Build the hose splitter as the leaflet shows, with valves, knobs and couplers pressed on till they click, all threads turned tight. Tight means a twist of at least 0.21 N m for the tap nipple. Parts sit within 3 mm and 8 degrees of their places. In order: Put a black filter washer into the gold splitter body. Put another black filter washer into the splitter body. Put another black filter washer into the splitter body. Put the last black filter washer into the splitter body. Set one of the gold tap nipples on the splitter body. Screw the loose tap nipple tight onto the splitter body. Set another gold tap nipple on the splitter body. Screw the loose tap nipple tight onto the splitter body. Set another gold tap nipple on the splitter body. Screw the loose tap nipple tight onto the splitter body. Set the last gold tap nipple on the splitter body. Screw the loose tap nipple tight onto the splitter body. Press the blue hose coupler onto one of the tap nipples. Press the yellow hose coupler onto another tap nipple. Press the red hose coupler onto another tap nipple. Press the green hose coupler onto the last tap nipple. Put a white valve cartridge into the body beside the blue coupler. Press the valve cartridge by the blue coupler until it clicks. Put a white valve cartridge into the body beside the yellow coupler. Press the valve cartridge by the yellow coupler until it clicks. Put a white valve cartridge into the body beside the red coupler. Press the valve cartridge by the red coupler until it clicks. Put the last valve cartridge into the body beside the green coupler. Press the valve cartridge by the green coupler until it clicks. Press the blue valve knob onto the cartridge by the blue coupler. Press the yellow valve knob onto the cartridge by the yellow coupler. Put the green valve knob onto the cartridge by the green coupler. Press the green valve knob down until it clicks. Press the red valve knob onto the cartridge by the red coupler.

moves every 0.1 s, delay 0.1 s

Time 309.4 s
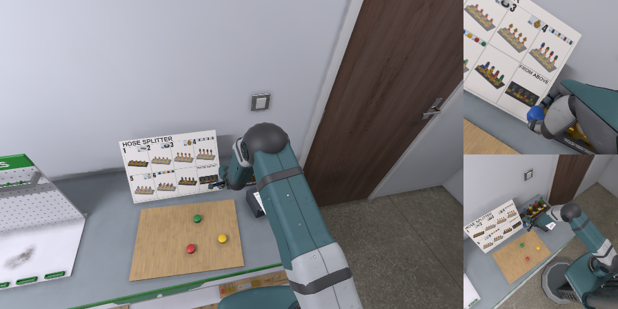C547 R493710407479597507495491600014t517527624i516567625m507545563e522585335

R539494537500508500500
R532495529500506500500
R521497519501504500500
R510498509
hold
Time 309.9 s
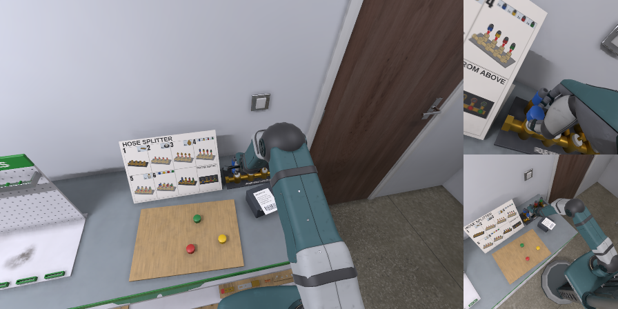C547 R507708421480597509506492599014t517527624i516567625m507545563e529588338

hold
hold
hold
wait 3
R502506499498500499500
R504511499497499498500
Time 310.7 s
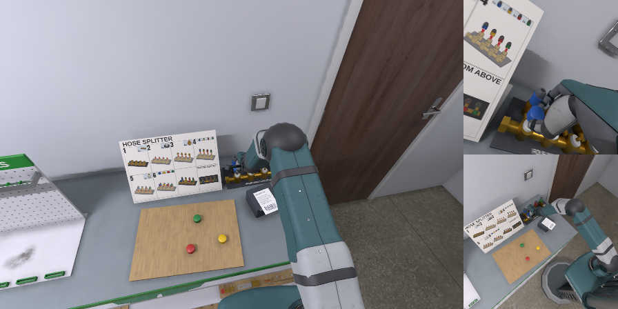C547 R508708422480597510506491599014t517527624i516567625m507545563e529588338

R503513500
R501510500
hold
R500502499
Rt502535485i506464483
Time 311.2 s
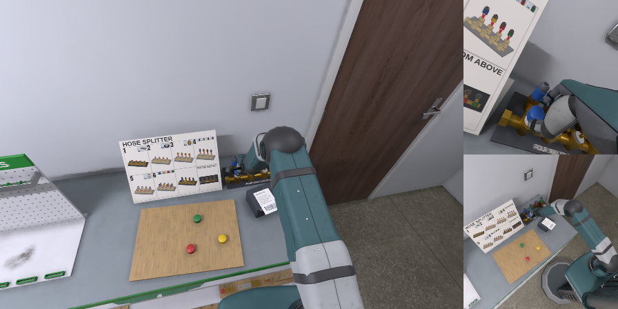C547 R509713421482598507505494600014t517528624i516567625m507545563e530591339

Rt500528489i504470488m500501499
R500501500t500526490i504472489
R500506500t501530488i504468486
R500511499t503524492i502474490
R501513499t502522493i504476492
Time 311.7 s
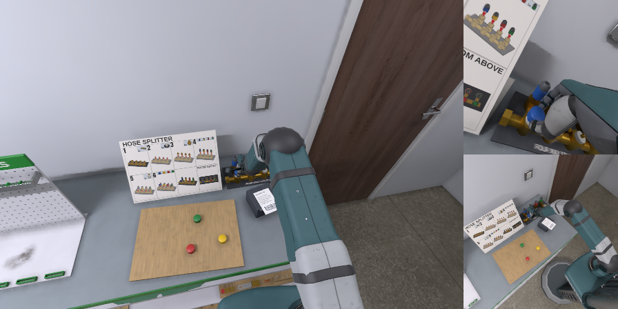C547 R509714422482598507505494600015t514527623i515568625m507546562e530592340

R501512499t503526491i504472489
R501513499t503530488i504468487m500499501
Rt504534485i505465484
Rt504538483i504462481
hold
Rt504537483i505462481
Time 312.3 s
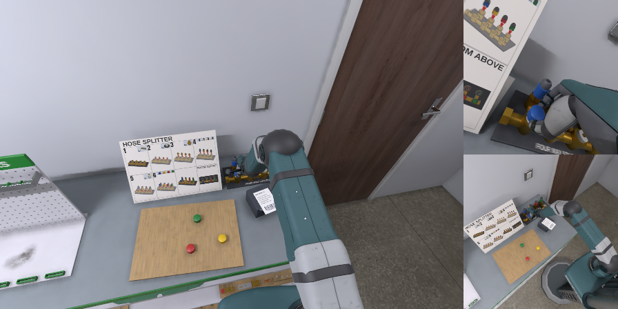C547 R509716423481598508505493600013t516528623i517567625m507545563e529594341

hold
R500509499
R501503499
R501497499
R501496499
